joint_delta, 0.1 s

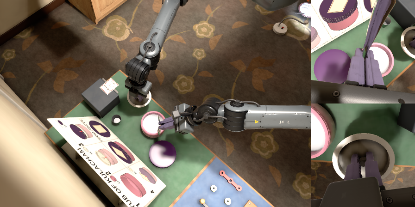R joints -3 1 -22 92 10 -87 -2, 394 -115 86, 3 1 -100, 26 -97 0, 12. L joints 20 42 -64 105 -14 -32 -133, 438 62 164, 50 -50 -71, -71 -71 0, 6. Torso joints 594. Base. Camera 700 254 1109, -30 -27 -92, -70 72 2

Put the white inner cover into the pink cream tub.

R501501490504503505506488 L517530519483464546524495 B500500500
